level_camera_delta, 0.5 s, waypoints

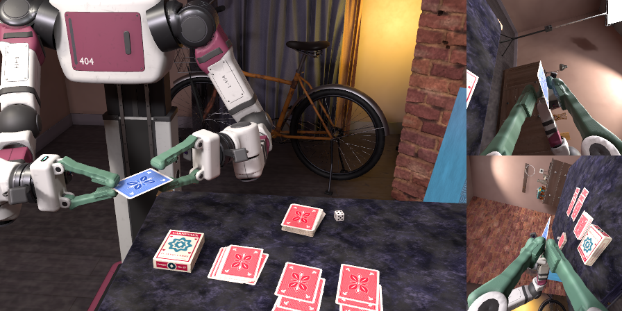R -200 332 637, 100 1 -7, -1 100 3, 0. L -123 330 678, -68 2 -73, 1 -100 -3, 26. Camera 481, 0 40 92, 100 0 0

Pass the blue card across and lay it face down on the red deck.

R500500500500500500501 L500500500499500501474
